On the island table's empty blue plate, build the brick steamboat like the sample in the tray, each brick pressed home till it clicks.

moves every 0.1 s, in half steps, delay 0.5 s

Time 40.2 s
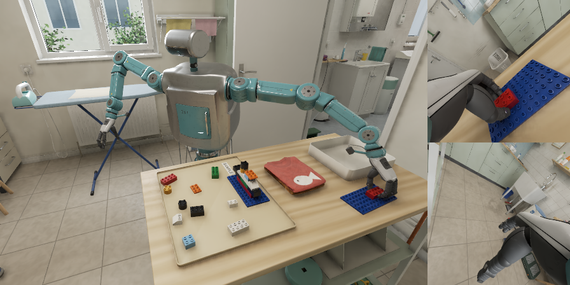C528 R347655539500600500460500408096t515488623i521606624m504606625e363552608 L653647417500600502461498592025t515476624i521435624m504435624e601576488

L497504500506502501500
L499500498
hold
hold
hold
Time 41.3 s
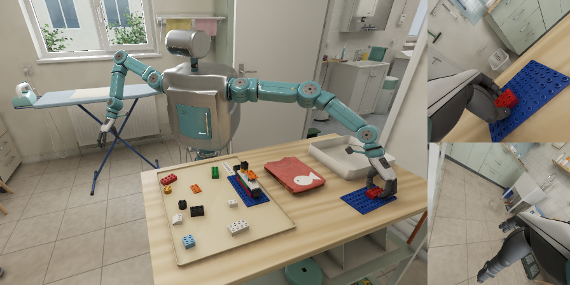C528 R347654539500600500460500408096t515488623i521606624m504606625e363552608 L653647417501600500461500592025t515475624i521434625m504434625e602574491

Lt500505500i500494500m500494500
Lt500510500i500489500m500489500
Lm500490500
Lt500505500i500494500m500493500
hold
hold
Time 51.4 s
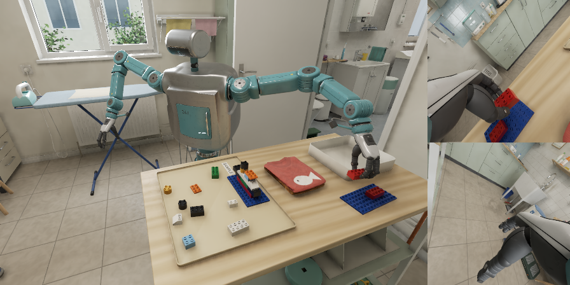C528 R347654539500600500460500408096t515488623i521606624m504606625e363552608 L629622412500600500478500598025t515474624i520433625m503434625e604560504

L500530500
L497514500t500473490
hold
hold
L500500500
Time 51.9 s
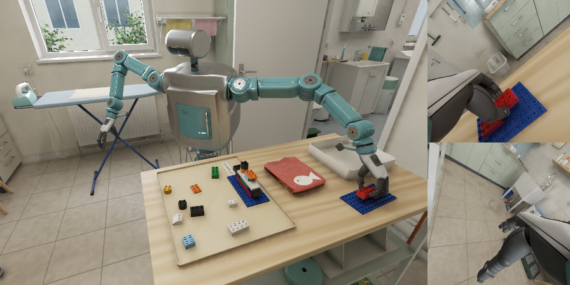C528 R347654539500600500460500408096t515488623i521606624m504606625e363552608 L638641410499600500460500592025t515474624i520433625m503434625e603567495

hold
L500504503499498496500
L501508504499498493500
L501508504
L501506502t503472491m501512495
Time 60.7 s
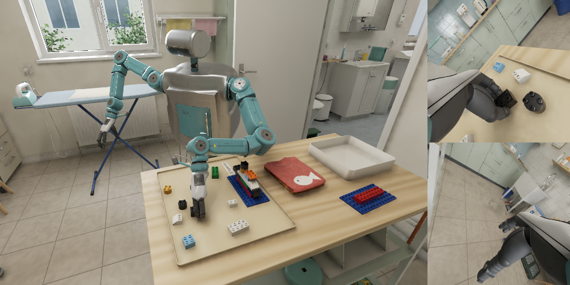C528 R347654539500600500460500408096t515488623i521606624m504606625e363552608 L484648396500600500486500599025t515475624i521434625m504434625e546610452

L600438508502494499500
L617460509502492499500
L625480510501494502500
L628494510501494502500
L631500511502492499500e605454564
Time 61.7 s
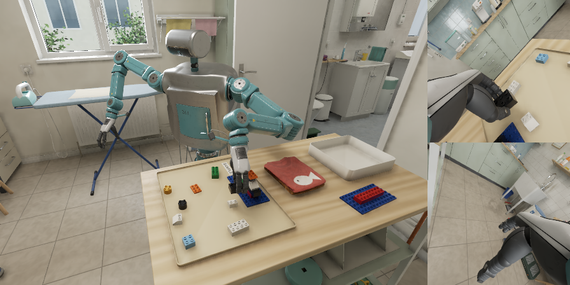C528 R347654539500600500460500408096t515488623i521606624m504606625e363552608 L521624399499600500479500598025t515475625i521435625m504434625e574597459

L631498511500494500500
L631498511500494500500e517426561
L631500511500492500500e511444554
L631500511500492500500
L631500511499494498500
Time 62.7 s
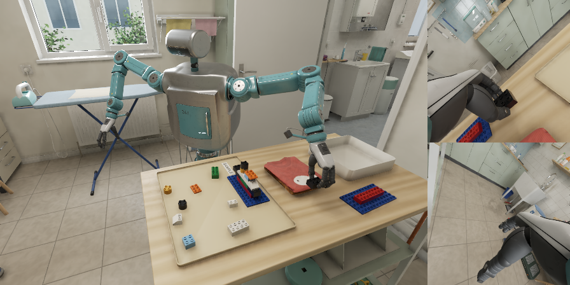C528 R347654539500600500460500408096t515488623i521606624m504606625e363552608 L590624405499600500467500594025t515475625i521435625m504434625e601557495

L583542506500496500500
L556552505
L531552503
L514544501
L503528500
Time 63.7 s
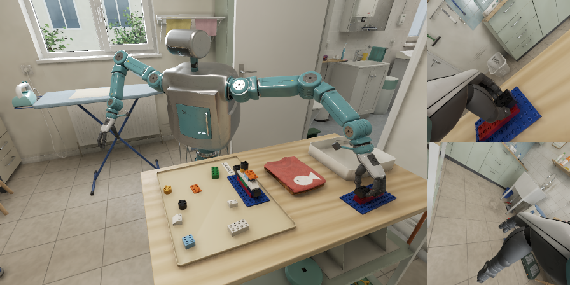C528 R347654539500600500460500408096t515488623i521606624m504606625e363552608 L634639408499600500460500592025t515475625i521435625m504434625e603564494

L498510501
L498508501
L497508500
L500508500
L500508500
L500512500501500502500
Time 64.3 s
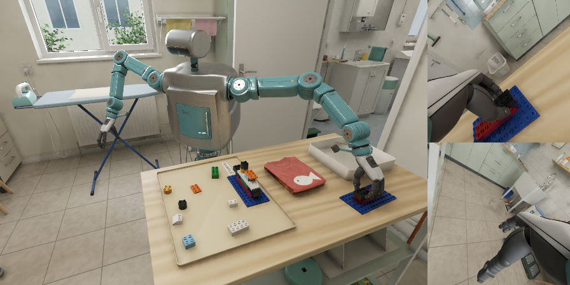C528 R347654539500600500460500408096t515488623i521606624m504606625e363552608 L634640408500600499460501592025t515475625i521435625m504434625e603565494

L502518499504500505500
L502522499505500506500
L503524500505500506500
L503524500505500506500m500509497
L501524502500500500500
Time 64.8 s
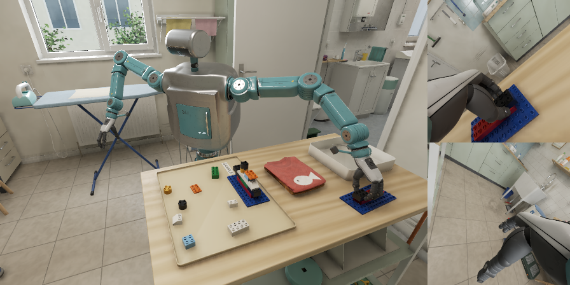C528 R347655539500600500460500408096t515488623i521606624m504606625e363552608 L634642409500600498461501592025t515475625i521435625m504434625e603565494

L498522504495500497500
L497512503498502494500
L498504501505502496500
L500502500506500498500m500510496
hold
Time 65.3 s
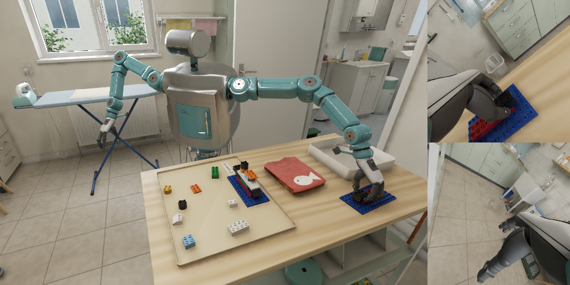C528 R347655539500600500460500408096t515488623i521606624m504606625e363552608 L634643408495600500460498592025t516476625i521436625m504435625e602568492

hold
hold
L498502501499500498500t501480495i500512496m501507498
Lt500495499i500503499m500502499
Lt500501500i500499500m500499500
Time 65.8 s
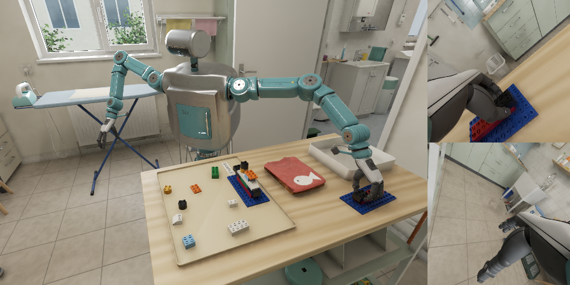C528 R347655539500600500460500408096t515488623i521606624m504606625e363552608 L634643408499600500461500592025t515476624i521435625m504435625e602566493

Lt500501500i500499500m500499500
R500500500 Lt500502500i500498500m500498500
Lt500502500i500498500m500498500
Lt500506500i500493500m500493500
Lt500509500i500488500m500488500
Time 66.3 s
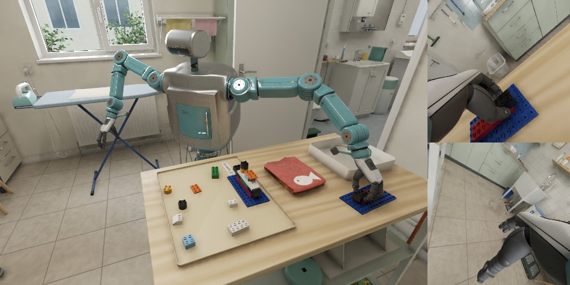C528 R347654539500600500460500408096t515488623i521606624m504606625e363552608 L634643408499600499461501592026t515476625i521435625m504434625e603566493

hold
Lt500504500
hold
L501498502
L500486500
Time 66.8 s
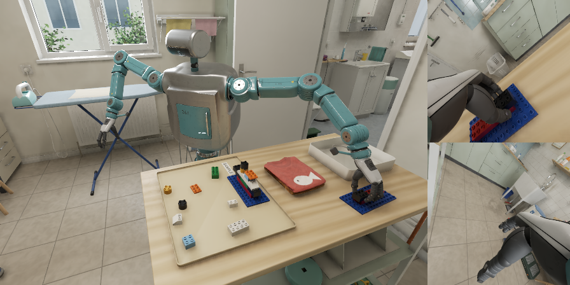C528 R347654539500600500460500408096t515488623i521606624m504606625e363552608 L634643409499600499461500592038t515481625i521428626m504428626e602566493

L500468500
L492446499500502500500
L479428499500506500500
L452422501500520500500
L418428501500534500500
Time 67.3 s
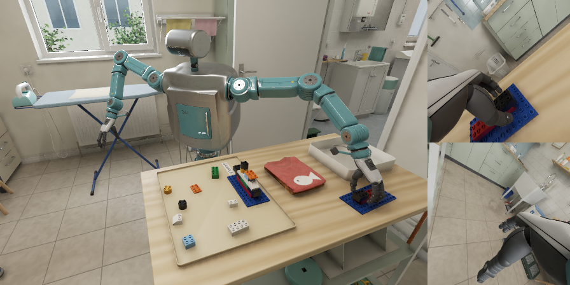C528 R347654539500600500460500408096t515488623i521606624m504606625e363552608 L634643409499600499461500592052t515487625i521420626m504420625e603566493

L392448502500544500500
L379470505500548500500
L372486505501550502500
L370496507501550502500
L370500512501550502500
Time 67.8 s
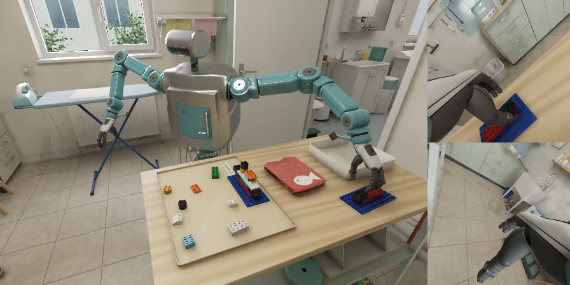C528 R347654539500600500460500408096t515488623i521606624m504606625e363552608 L626627409500600499470501595052t515487625i521420626m504420625e603560498

L371502517501550502500
L370502522500550503500
L372502528500550503500
L375500534500550500500
L376500538500550500500
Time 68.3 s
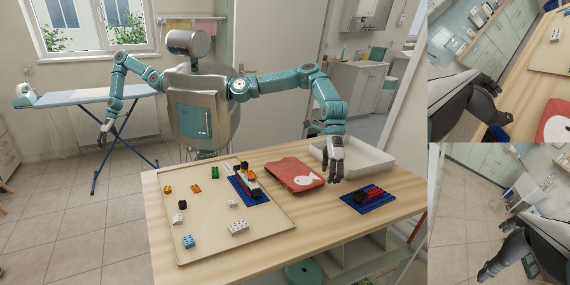C528 R347654539500600500460500408096t515488623i521606624m504606625e363552608 L594620410500600500513500599052t515487625i521420626m504420625e603556504

L379500546501550502500
L382500552501550502500
L383500556501550502500
L387502561501550502500
L390502565500548500500
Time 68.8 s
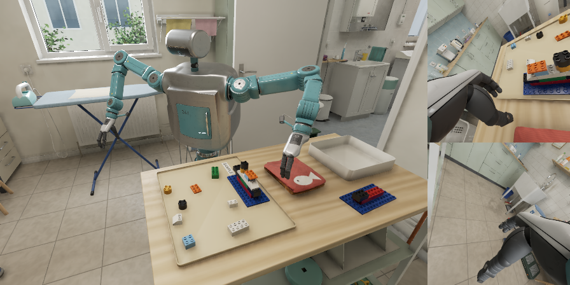C528 R347654539500600500460500408096t515488623i521606624m504606625e363552608 L561621417500600499555500583052t515487625i521420626m504420625e603558502

L391502570500548500500
L393508571501548502500
L397520570501548502500
L410538564500544500500
L427554553500538500500
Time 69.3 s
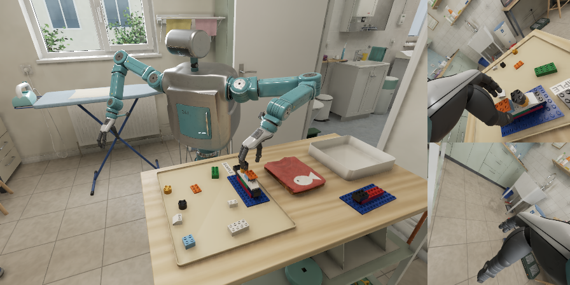C528 R347654539500600500460500408096t515488623i521606624m504606625e363552608 L530621432500600500586500550052t515487625i521420626m504420625e602564494

L450562537501524502500
L471564522501512502500
L488556510
L497544503
L500526500e499500498
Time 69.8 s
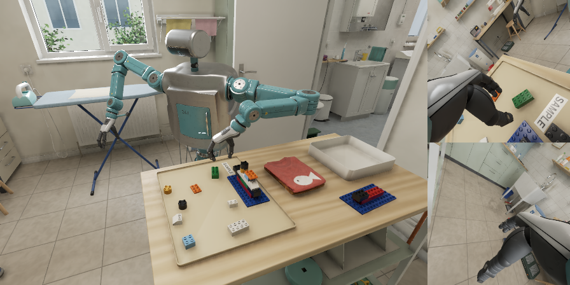C528 R347654539500600500460500408096t515488623i521606624m504606625e363552608 L504626450500600499599500511052t515487625i521420626m504420625e596578478

hold
hold
hold
L500516500t500494500i500504500m500504500
L500532500t500493500i500505500m500505500
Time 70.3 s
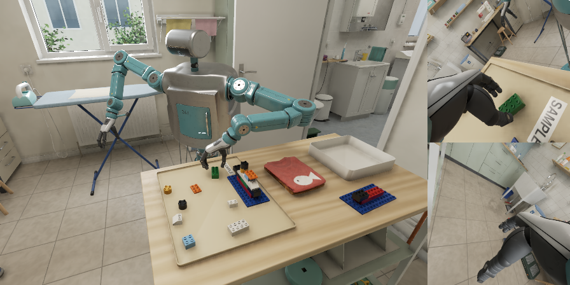C528 R347654539500600500460500408096t515488623i521606624m504606625e363552608 L498641454500600500600500502052t515487625i521420626m504420625e591587472

L500536500t500493500i500505500m500505500
L500528500t500495500i500506500m500505500
L500516500t500495500i500506500m500505500
Lt500495500i500506500m500505500
Lt500495500i500506500m500505500
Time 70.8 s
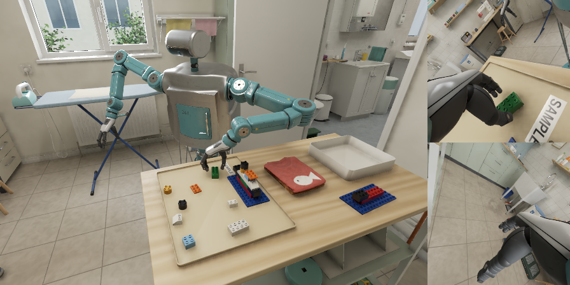C528 R347654539500600500460500408096t515488623i521606624m504606625e363552608 L498643454500600500600500502047t515484625i521422626m504422625e591587472

Lt500495500i500506500m500505500
Lt500500499i500501500m500506500
Lt500493498i500505498m500502499
Lt501480495i500512497m501504498
Lt503470490i499518494m501507496
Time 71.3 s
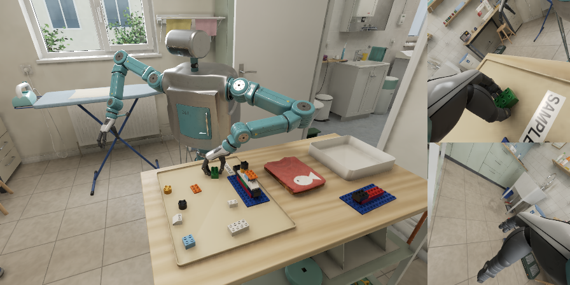C528 R347654539500600500460500408096t515488623i521606624m504606625e363552608 L498648454500600500600500502031t515476625i521431626m504430625e590589472

Lt503469489i499519493m501509496
L500490500i499520493m500511496
L500472500
L502448499500498500500
L506428495500494500500
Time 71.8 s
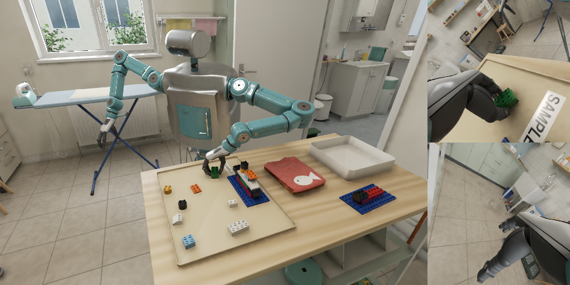C528 R347654539500600500460500408096t515488623i521606624m504606625e363552608 L498648454500600500600500502026t515474624i521433626m504432625e590589472

L517412483500484500500
L532402466502472499500
L550410445502464499500
L569430427500460500500
L583456418500460500500
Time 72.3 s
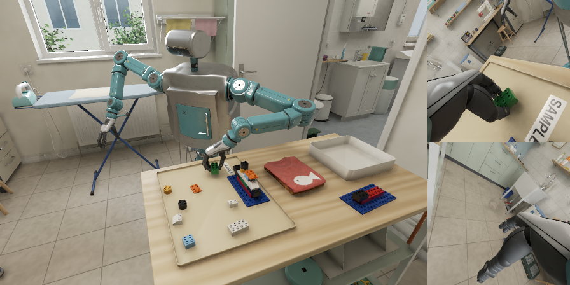C528 R347654539500600500460500408096t515488623i521606624m504606625e363552608 L499640454500600500600500503025t515474624i521433625m504433625e591587472

L592476413500460500500
L596490412500460500500
L599498415499460498500
L602500420499460498500
L606500424499458498500
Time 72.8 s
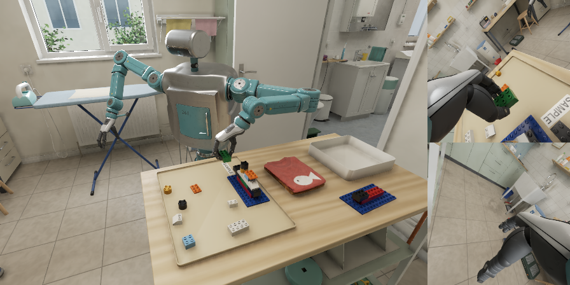C528 R347654539500600500460500408096t515488623i521606624m504606625e363552608 L511619440500600500595500532025t515474624i521433625m504433625e597576479

L610502432500458500500e506492516
L613502439500456500500e506494516
L618500448499456498500e507492520
L622500459499456498500
L623500470499456498500
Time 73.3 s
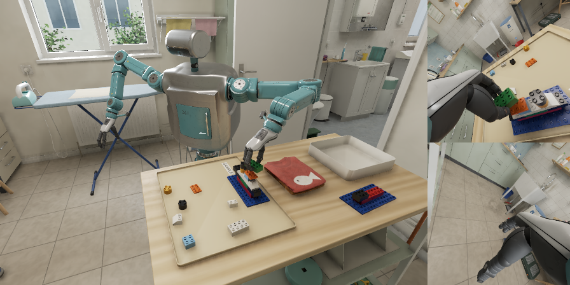C528 R347654539500600500460500408096t515488623i521606624m504606625e363552608 L537617418500600500577500563025t515474624i521433625m504433625e601568488

L627500480499456498500
L630500491499456498500
L629500499499456498500
L629500507502458499500
L628500516500458500500
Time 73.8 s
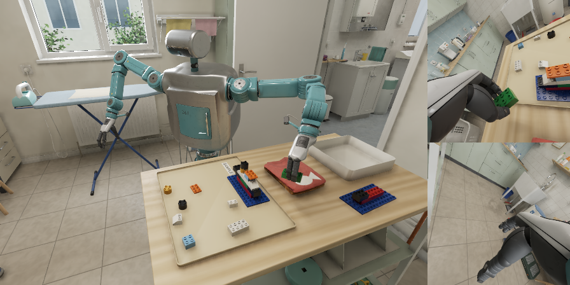C528 R347654539500600500460500408096t515488623i521606624m504606625e363552608 L568617404499600500546500589025t515474624i521433625m504433625e602566493

L627500522499460498500
L627502527500460497500
L624512530502460499500
L622526531500462500500
L607542528499464498500
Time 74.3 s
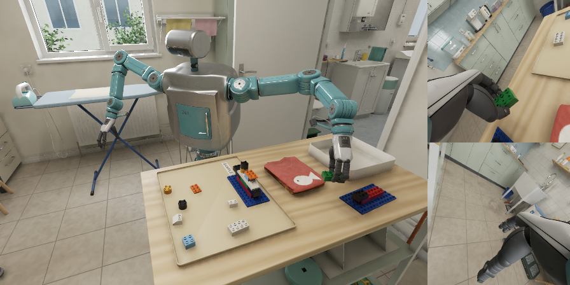C528 R347654539500600500460500408096t515488623i521606624m504606625e363552608 L602617404499600500509500600025t515474624i521433625m504433625e603561498

L586560525499466498500
L559570518502476499500
L533570509502488499500
L513560503
L504546502
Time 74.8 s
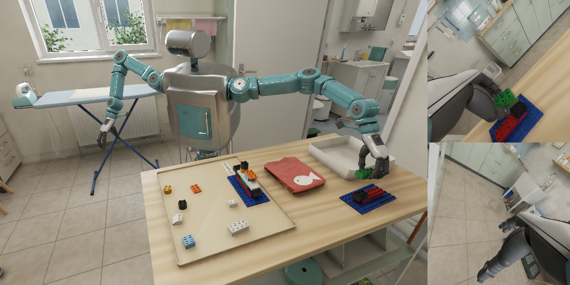C528 R347654539500600500460500408096t515488623i521606624m504606625e363552608 L635621411499600500473500596025t515474624i521433625m504433625e604561501

L503530500
hold
hold
hold
L498502501497498500500
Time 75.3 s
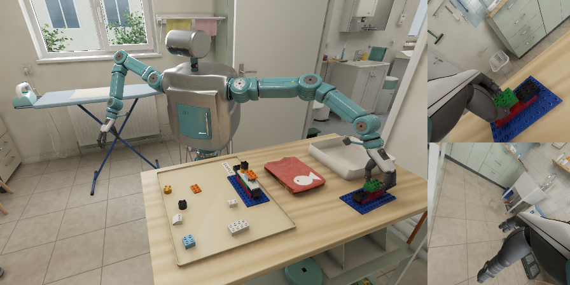C528 R347654539500600500460500408096t515488623i521606624m504606625e363552608 L646637414500600500459500591025t515474624i521433625m504433625e604567496

L496504501
L496504501498500501500
L494506499498500501500
hold
L498506501
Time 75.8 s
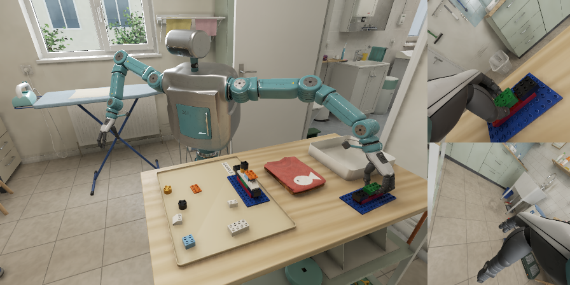C528 R347654539500600500460500408096t515488623i521606624m504606625e363552608 L646640414500600500459500591025t515474624i521433625m504433625e603568495

L500506500
L499508498
L499512498
L500516500
L500524500504502502500
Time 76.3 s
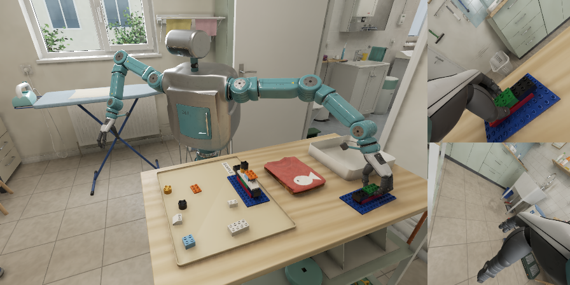C528 R347654539500600500460500408096t515488623i521606624m504606625e363552608 L645641414500600498458501591025t515474624i521433625m504433625e604568496

L500532497507502502500
L500538497510500502500
L499538498510500502500
L498534501503502500500
L498530501497502497500
